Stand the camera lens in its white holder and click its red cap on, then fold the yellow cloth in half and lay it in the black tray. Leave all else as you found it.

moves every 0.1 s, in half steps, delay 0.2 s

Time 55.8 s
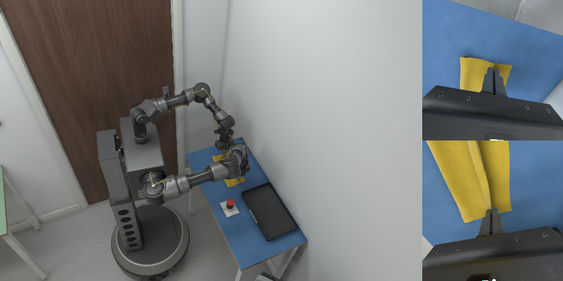C550 R566948551500600500591500540002e539849503 L544948599500600500592501540002e504849634

R505504504500500500540 L508504504502500499540
R500500500500500500540 L501502502500500500540
R500500500500500500537 L500500500500500500538
hold
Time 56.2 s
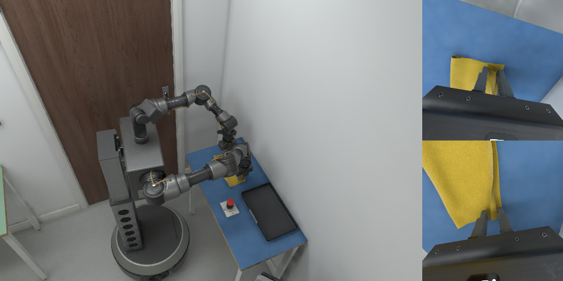C550 R569950552500600500591500540038e537851506 L547950601500600500591500540036e504851633

hold
hold
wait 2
R499482498 L499484498
R496464498500500500494 L496466498500500500494e498468504
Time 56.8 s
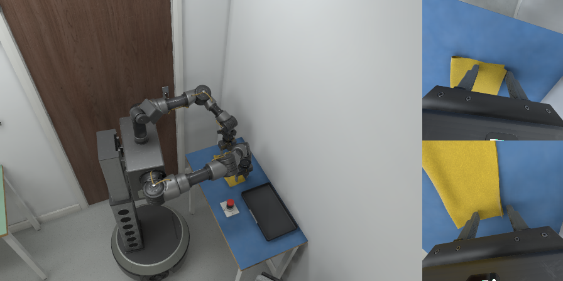C550 R569950552500600500591500540060e537851506 L547950601500600500591500541060e504851633

R482446491 L480448492e492458513
R460446481500500500484 L459444482500500500485e488458518
R441460470e521462439 L439460471
R428480467500500500496 L431480467500500500494
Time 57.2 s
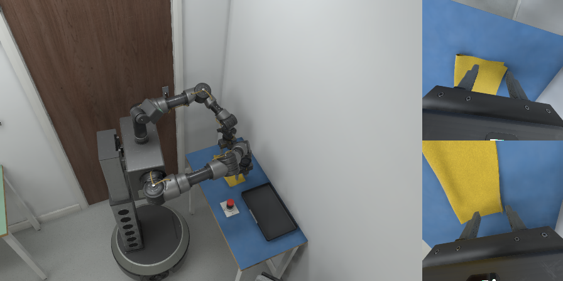C550 R567943551500600500591500540048e539843501 L545943600500600500591500541053e503844635

R436494471 L438494470
R456496479 L455496480
R475498488 L473498489
hold
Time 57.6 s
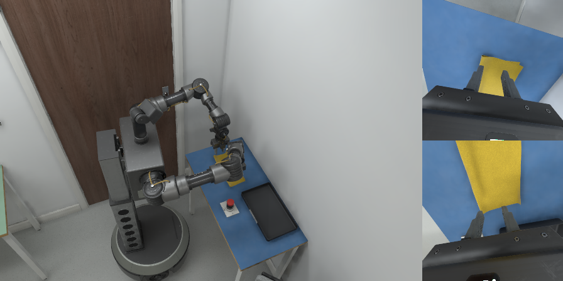C550 R554939545501600500591499540040e542840492 L533939594501600500591499541040e501842639

hold
hold
R497520495 L502520499501502502500
R496538491501502502500 L501538497501504502500
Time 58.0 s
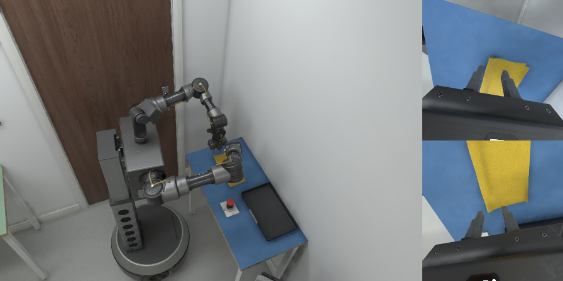C550 R552938544500600500592500540040e542840491 L531939593501600500591499541040e501842639

R495556486501504502500 L501554497499506503500
R498558487500506500500 L501558497
R497552492 L501552497
R497538499 L497540499
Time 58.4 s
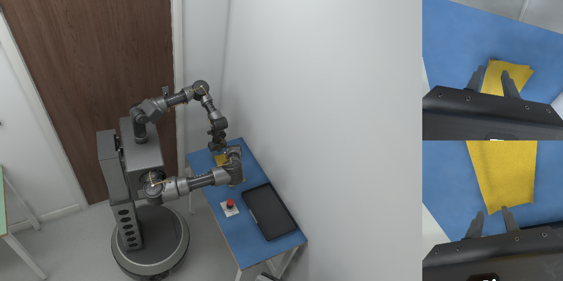C550 R552946542500600500592500539040e543847490 L531946593499600500592501538040e502849637

R497522499 L498520501
L500508500
hold
R500506500499500503460 L500506500500500500460
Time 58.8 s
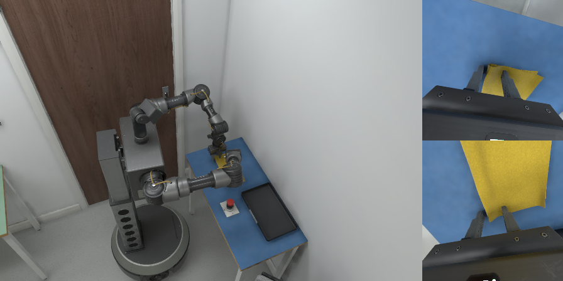C550 R551952542501600500593499538040e543850490 L531952592500600500592500538040e502853637

hold
hold
R499506498
hold
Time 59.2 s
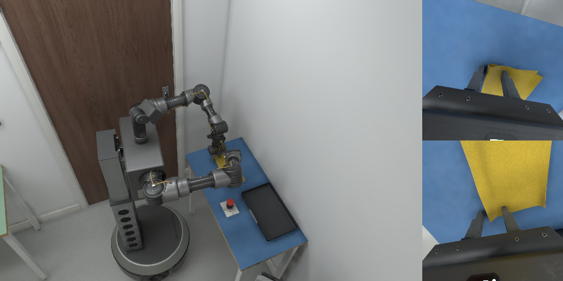C550 R552952542500600501593499537033e543850490 L531952593501600501592499538024e502852637

hold
hold
L497506499499500503500
hold
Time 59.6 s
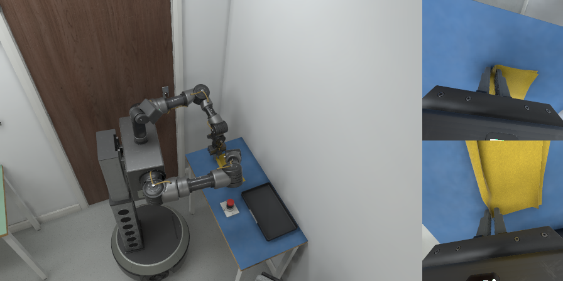C550 R551952542500600501593500538009e543850490 L531952592500600500593499538012e502853637

hold
R504484499 L503482501e503480501
R508456502 L507454503e499456506
R514420503 L513416505
R515396504 L515392507
R516378506 L517376508
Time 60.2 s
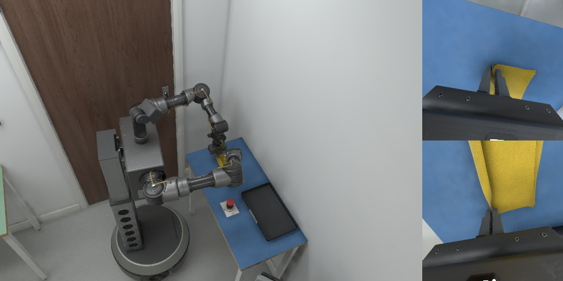C550 R552947542499600500593500538002e543844490 L532947593500600500593500538010e502846637

R517376508 L517376508e484412501
R517378508 L517380508e482400491
R519382506 L519384506e478400486
R512404504 L515404504
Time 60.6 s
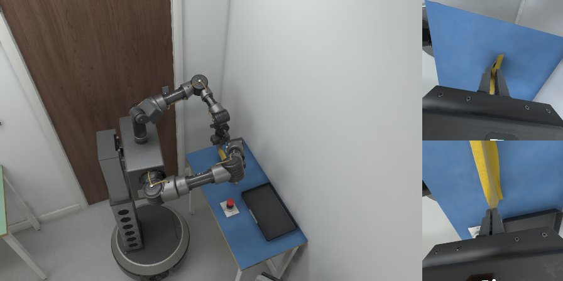C550 R556923543500600500593500538002e541828488 L535923594500600500593500538010e499828638

R509428503 L509428503
R507462503 L504460502
R504486502
hold
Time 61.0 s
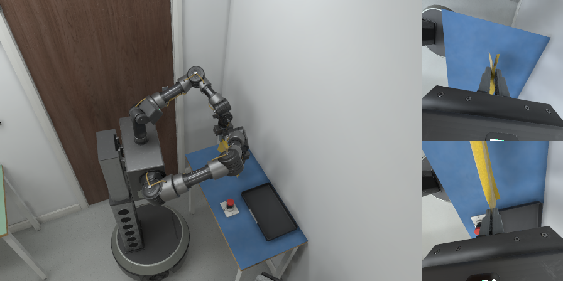C550 R558905544499600500593500538002e538819488 L538905595500600500593500538010e496817636

hold
L500500500
L500500500 B500500497
B500500484
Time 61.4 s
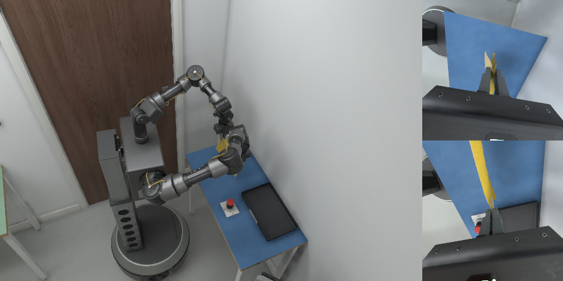C550 R558905544499600500593501538002e538818489 L538905595499600500593501538010e496817636

B500500465
R501502494 L501500494 B500500449
R503500491 B500500440
L503498493 B500500439
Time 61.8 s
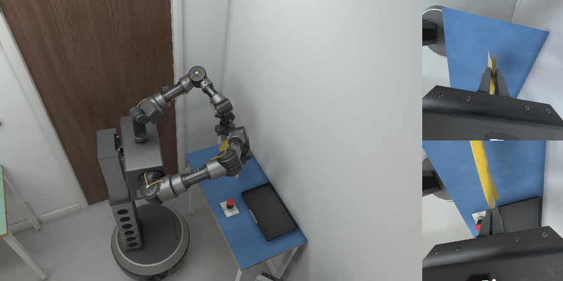C550 R560905533499600500596501530002e534819479 L543905585500600500595501530010e505817629

R499498498 B500500448
L499500503 B500500465
R497500507 L497500507 B501500482
L497500507 B508500496
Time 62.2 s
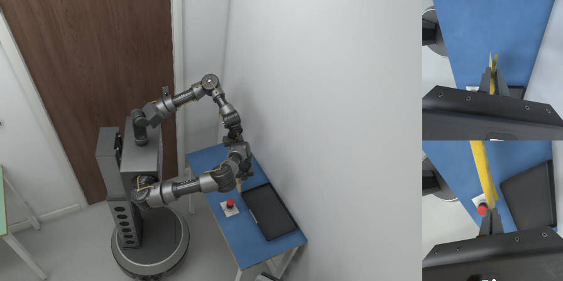C550 R560905511499600501599501516002e526818461 L551905566499600501599501516010e520817614

R502500506 L499500506 B522500501
B537500501
B548500500
B550500500
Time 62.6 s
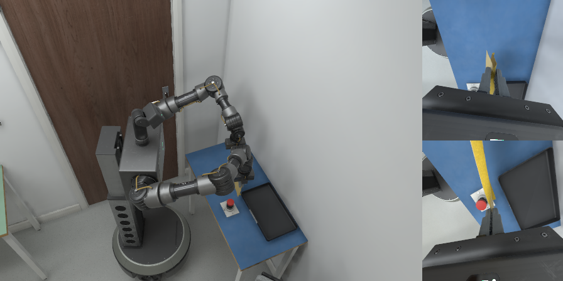C550 R564904510500600500599500514002e534818461 L556904565500600500599500515010e529817614

B545500500
B532500500
B515500500
hold
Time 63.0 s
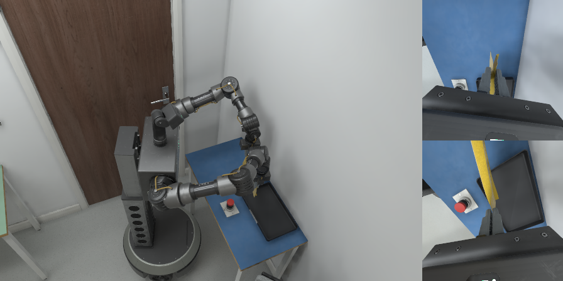C550 R587906510499600500599501514002e552819461 L579906564499600500599501514010e547817614

hold
hold
hold
R507508500
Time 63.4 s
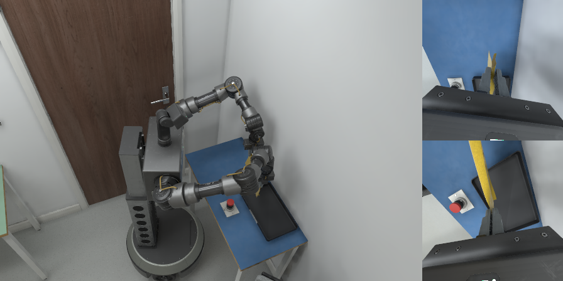C550 R586904510500600500599500514002e553818461 L578904564500600500599500514010e548817614

hold
hold
hold
hold
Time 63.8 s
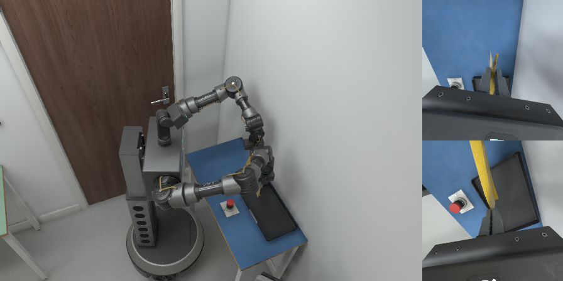C550 R587905510499600500599501514002e553819461 L579905565499600500599501514010e548817614

hold
hold
hold
hold
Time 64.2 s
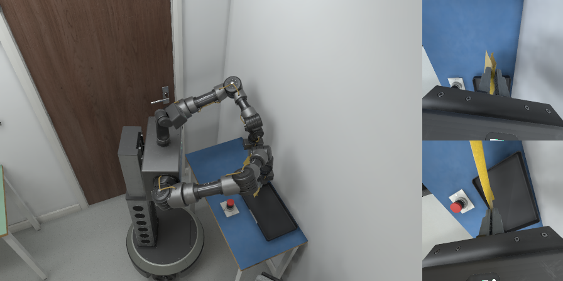C550 R586905510499600500599501514002e553819461 L579905564499600500599500514010e548817614

hold
hold
hold
hold
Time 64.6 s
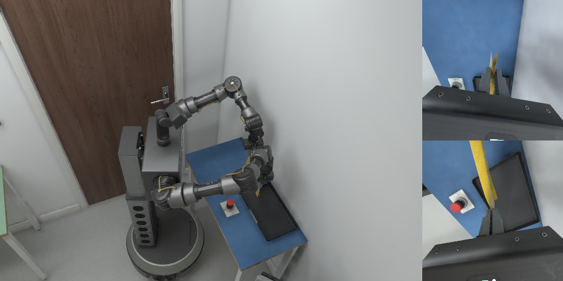C550 R586905510499600500599500514002e553819461 L579905564500600500599500514010e548817614

hold
hold
hold
hold
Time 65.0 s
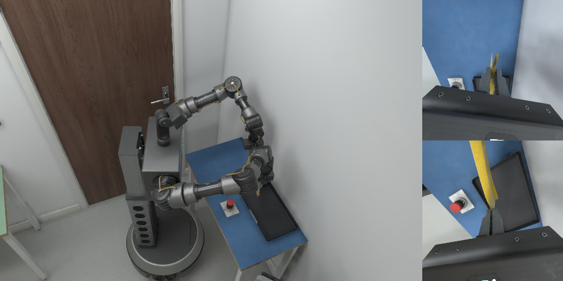C550 R586905510499600500599501514002e553819461 L579905565500600500599500514010e548817614

hold
hold
hold
hold
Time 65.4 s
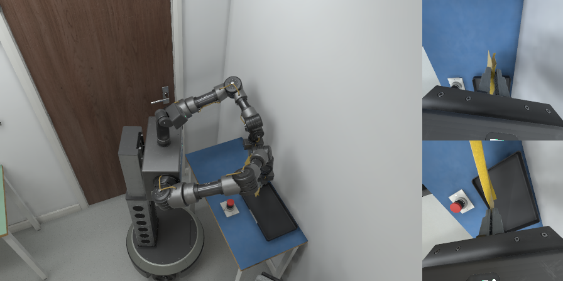C550 R586905510499600500599501514002e553819461 L579905565499600500599500514010e548817614

hold
hold
hold
hold
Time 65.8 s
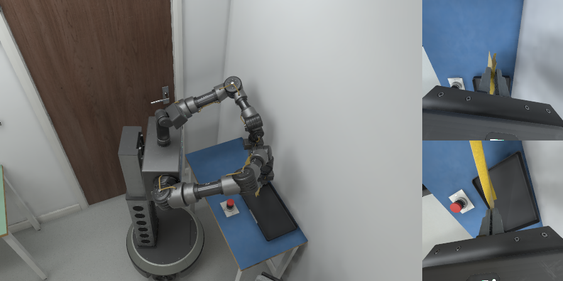C550 R586905510499600500599501514002e553819461 L579905565499600500599500514010e548817614

hold
hold
hold
hold
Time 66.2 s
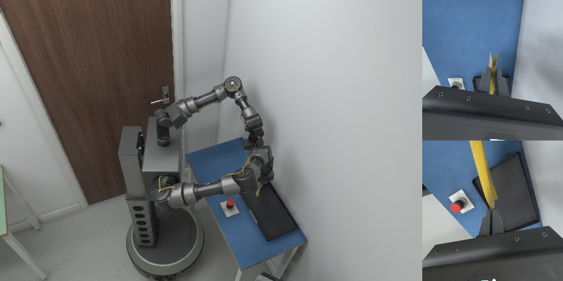C550 R586905510499600500599501514002e553819461 L579905564500600500599500514010e548817614

hold
R517504486501496497500 L511504485501496497500e504494481
R538510471500494493500 L526510467501494494500e508492458
R565518453502490489500 L543518446502490489500e513498435
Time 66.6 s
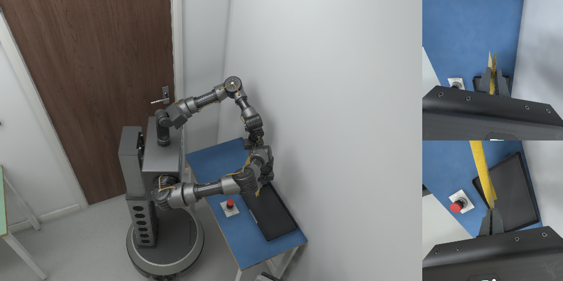C550 R586905510499600500599500514002e553819461 L579905564500600500599500515010e548817613

R583522441504486485500 L554522431503486486500
R593524431504484485500 L562524424503484483500
R595524430503484483500 L564524424505484482500
R594526433505484482500 L563526425505482482500
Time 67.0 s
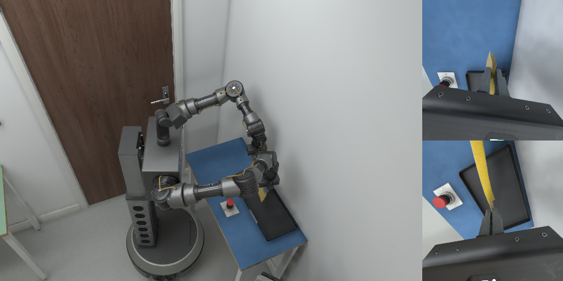C550 R599909501507600502597493522002e554822456 L587909554506600502597494522010e551819598

R594526435505482482500 L563526425505482482500
R593530434505482482500 L561530426505484482500
R586538438504484485500 L557538431504486485500
R560558456504490488500 L539560451502490489500
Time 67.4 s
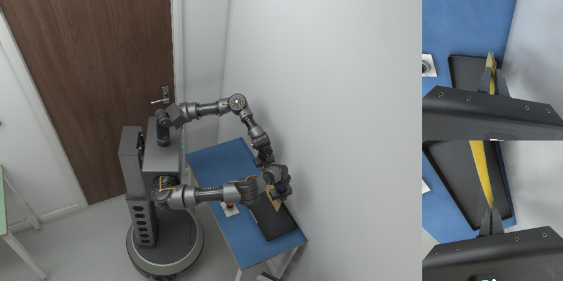C550 R618914488516598506593482533002e555828451 L600914539517598506593482533010e553826578

R526574477 L514576471501494494500
R480566482498498501500 L476564483498498501500
R446540479496498508500 L446540479496500508500
R427522472495500511500 L429522474495500511500
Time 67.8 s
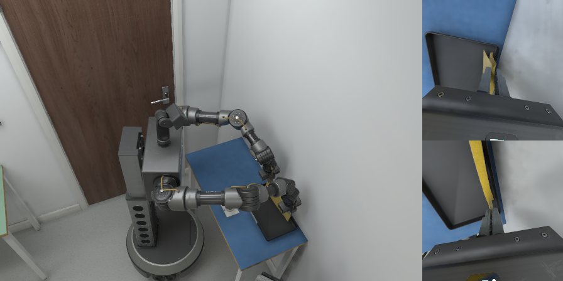C550 R627926480522597509590476538002e557838449 L606926530522597510589476538010e554837568

R424522470496500512500 L422526468496500512500
R432536472496500512500 L432536472496500512500
R444550475496500512500 L444550475495500511500
R455564480497500509500 L456564482497500509500
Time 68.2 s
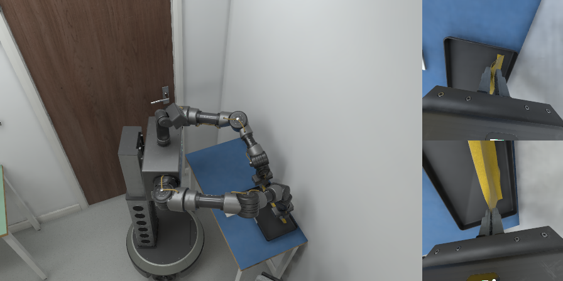C550 R614931474515599507591483539002e555837439 L592931525515599507591483539010e555840569

R464568486497500507500 L464568486497500507500e502544492
R473566489498500504500 L473566489498500504500e500540490
R483554492499500503538 L483554492498500501530
R492532496 L491532497498500501500
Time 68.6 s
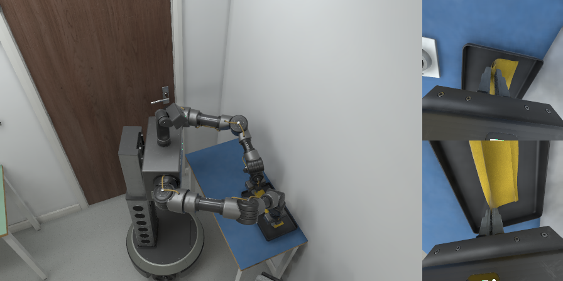C550 R606944471510599505592489539002e555843436 L584944521510599505591489539010e555848567

hold
R499500503 L501500502
hold
hold
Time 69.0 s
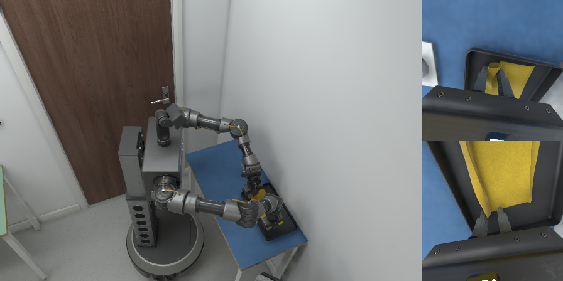C550 R604949470509600504592490539036e555846436 L582949520509600504592490539037e555851567

hold
hold
R497476499 L497478499
R494450499499500498507 L494452499500500500507
R491418497 L488420496
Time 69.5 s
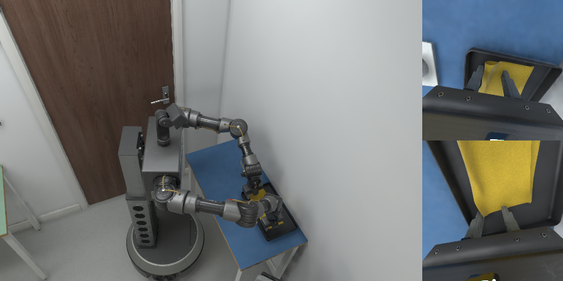C550 R604949470509600504592490539040e555845436 L583949520509600504592490539040e555850567

R483404492498500501522 L481404494502500499522
R476394490 L476392490e492422503
R470396489500500500509 L472396488501500502513e485410496
R473414489500500500500 L475414488e483420497
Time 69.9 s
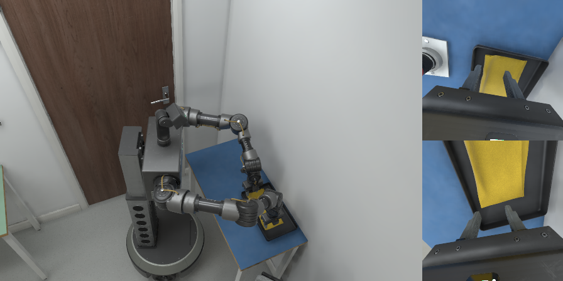C550 R602933469509599504592490539062e552832431 L580934520510599504591490539062e554838569

R479436490 L479436490e486442497
R489466495 L488466496
hold
R501500502
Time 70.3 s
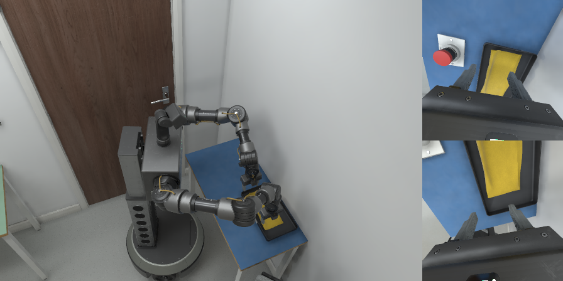C550 R597918467510599504592490539070e548823427 L575918517509599504592490539070e552826569

hold
hold
hold
hold
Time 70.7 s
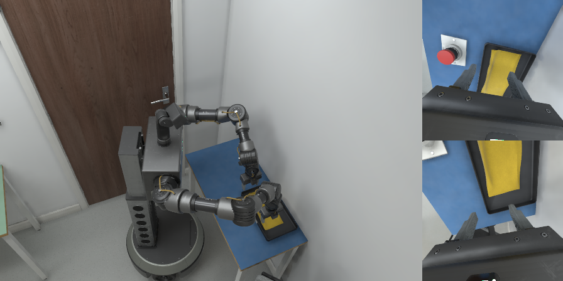C550 R597917467509600504592490539070e548823427 L575917518509600504592490539070e552826569

hold
hold
hold
hold
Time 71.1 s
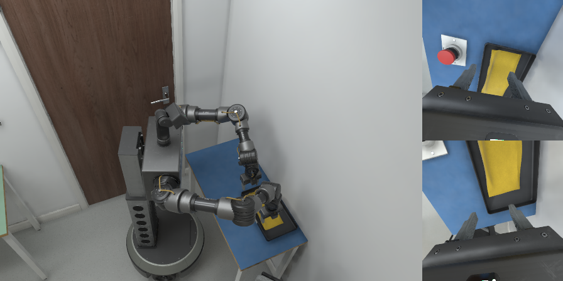C550 R597917467509600504592490539070e548823427 L575917518509600504592490539070e552826569

hold
hold
R500500500
hold
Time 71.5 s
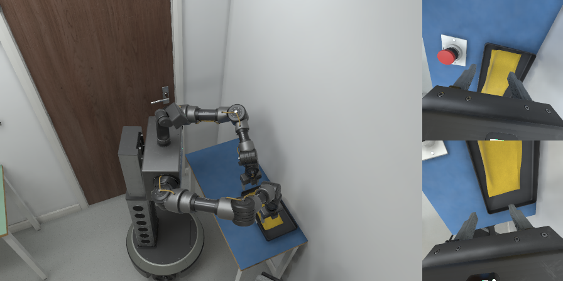C550 R597917467509600504592490539070e548823427 L575917518509600504592490539070e552826569

hold
hold
hold
hold
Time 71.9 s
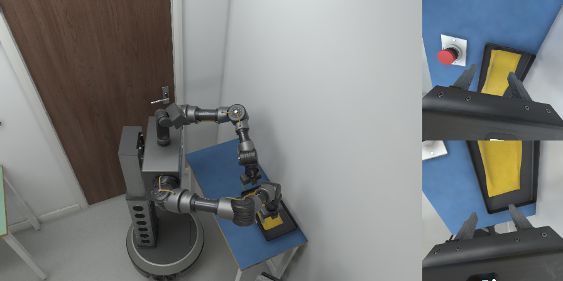C550 R597917467509600504592490539070e548823427 L575917518509600504592490539070e552826569

done
